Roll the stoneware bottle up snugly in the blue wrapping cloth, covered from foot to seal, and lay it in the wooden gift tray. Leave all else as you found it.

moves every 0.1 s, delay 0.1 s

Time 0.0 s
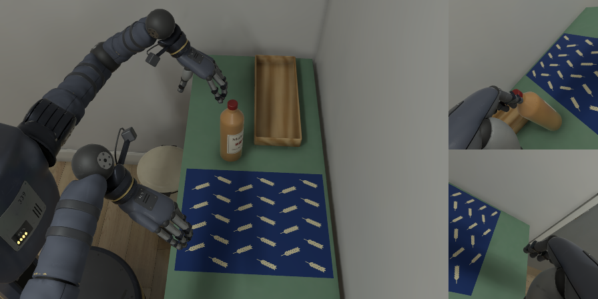C553 R468707358500600500595500470096t515488623i521606624m504606625r487607622l472604602e428671287 L485715464500600500405500530096t515512623i521394624m504394625r487393622l472396602e412719504

hold
B501500505
B505500517
B509500534
L501501502 B513501549
R501500502 L500501502 B515501560
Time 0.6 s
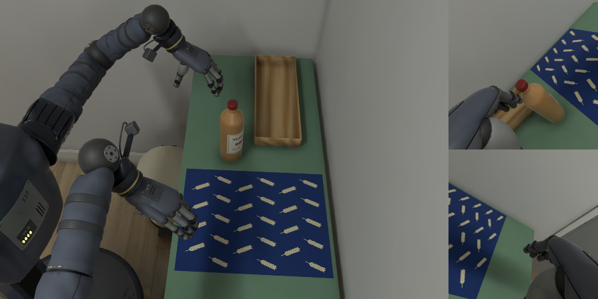C553 R472707365500600500597500477096t515488623i521606624m504606625r487607622l472604602e434671290 L481715471500600500403500523096t515512623i521394624m504394625r487393622l472396602e407719506

R500500502 B517501565
B518501566
L499499500 B517501563
L500500500 B515501556
B512501545
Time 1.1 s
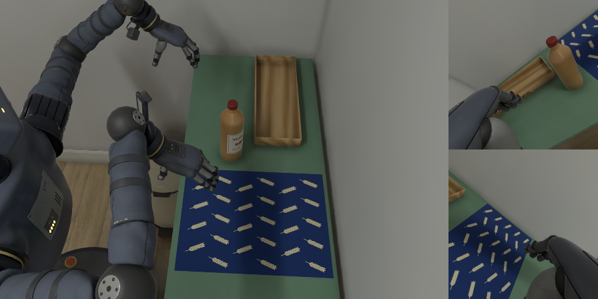C553 R480707391500600500600500501096t515488623i521606624m504606625r487607622l472604602e462671310 L463715497500600500400500499096t515512623i521394624m504394625r487393622l472396602e383719512

B508500530
L500499498 B503500514
R500499497 L501499497
hold
hold
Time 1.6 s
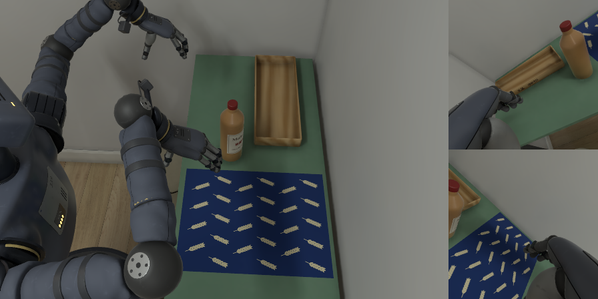C553 R482707400500600500600500509096t515488623i521606624m504606625r487607622l472604602e472671319 L456715504500600500400500491096t515512623i521394624m504394625r487393622l472396602e373719513

hold
hold
R499500500
R498502501502500502500
R495504504505501505500e501503498
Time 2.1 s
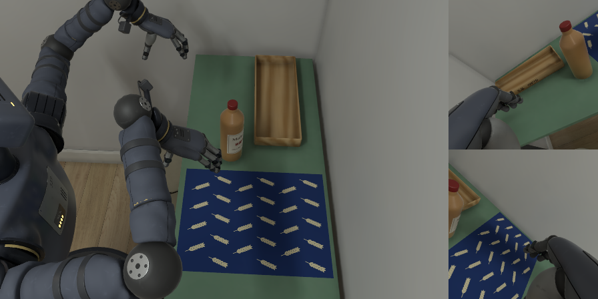C553 R481707400499600500600501509096t515488623i521606624m504606625r487607622l472604602e472671319 L457715504500600500400500491096t515512623i521394624m504394625r487393622l472396602e373719513

R493506507507501508500e501503497
R490507510509501510500e502504496
R486507512512503513500e503507495
R482507514514504517500e503509494
R479506517516505521500e503510493
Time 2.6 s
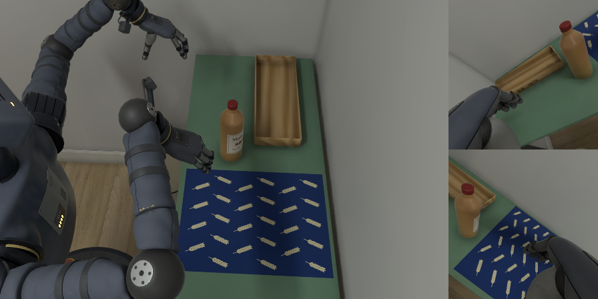C553 R475711406480596518598519507096t515488623i521606624m504606625r487607622l472604602e473673317 L457715504500600500400500491096t515512623i521394624m504394625r487393622l472396602e373719513

R477503519518507524500e504511492
R475498519519509527500e504513491
R473493520520511532500e504515490
R473486520520513536500e504517489
R477477520520516540500e504518488
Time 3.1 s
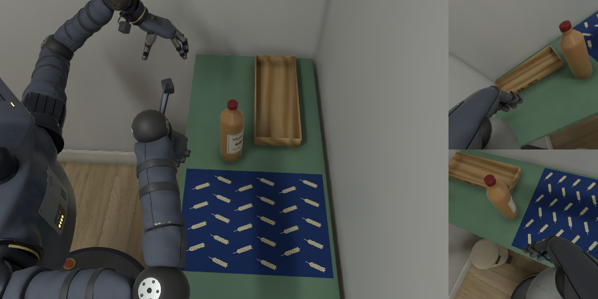C553 R459709418444563554577564506096t515488623i521606624m504606625r487607622l472604602e475680313 L457715504500600500400500491096t515512623i521394624m504394625r487393622l472396602e373719513

R481470518520518544500e503519487
R489464515519519548500e502519485
R499458512517520552500e502521486
R511455508516521556500e501521486
R523456504515521559500e501524487
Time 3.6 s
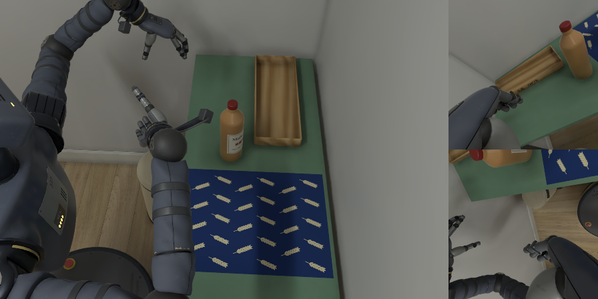C553 R454686428450484585502598520096t515488623i521606624m504606625r487607622l472604602e476690306 L457715504500600500400500491096t515512623i521394624m504394625r487393622l472396602e373719513

R536459499513520562500e500524486
R547466495512519564500e499522487
R554477492512518565500e498521488
R558489492511517564500
R558502494510516563500
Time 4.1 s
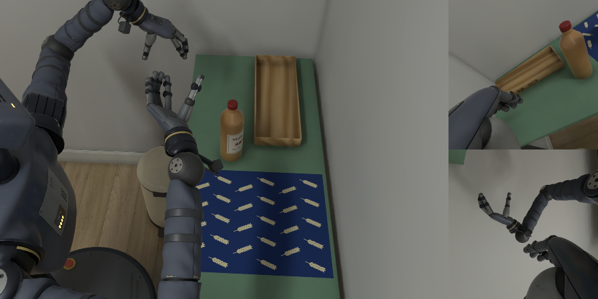C553 R481667426532450581424537553096t515488623i521606624m504606625r487607622l472604602e476701299 L457716503500600500400500491096t515512623i521394624m504394625r487393622l472396602e374719513

R555514495509515561500
R550527494508515559500
R547537492508516558500
R543544489508518555500e500509504
R539548485507520551500e500508502
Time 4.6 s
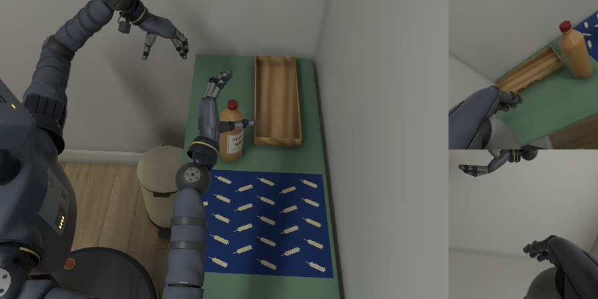C553 R511683422581512558456447572096t515488623i521606624m504606625r487607622l472604602e476708299 L457715504500600500400500491096t515512623i521394624m504394625r487393622l472396602e374720513

R535550480506522546500e500510502
R532552476505524542500e500510502
R527549472505525538500e500506502
R520548470504526535500e500506502
R514546469503526532500e500506502
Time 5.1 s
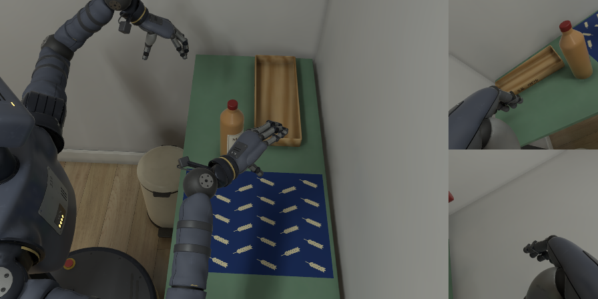C553 R529713408565571529541436565096t515488623i521606624m504606625r487607622l472604602e476713300 L457716504500600500400500491096t515512623i521394624m504394625r487393622l472396602e373719513

R507543469502524528500e499508500
R503540470501523525500e499508500
R499536471500523523500e500505503
R495532474499521521500e500504502
R493528476499519518500e500503502
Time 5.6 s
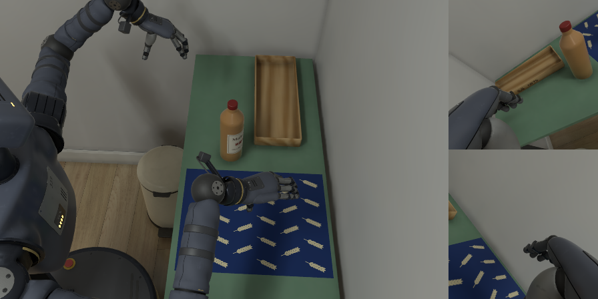C553 R529736391530595510589468533096t515488623i521606624m504606625r487607622l472604602e476717301 L457715503500600500400500491096t515512623i521394624m504394625r487393622l472396602e373719513

R492524478498517515500
R491520480498515513500
R492516484498513511500
R493512487498510509500
R494509490498508507500
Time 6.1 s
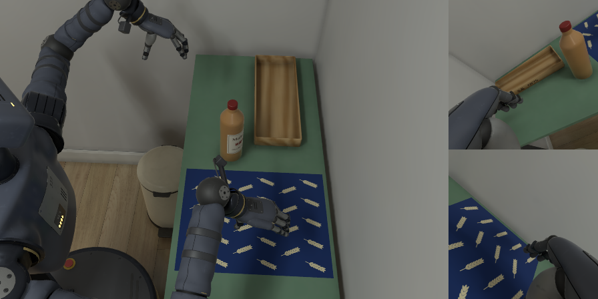C553 R524748380506600502600494505096t515488623i521606624m504606625r487607622l472604602e475719301 L457715503500600500400500491096t515512623i521394624m504394625r487393622l472396602e373719513

R495506492498506505500
R497504496
R499502499500501501500
hold
R500499500
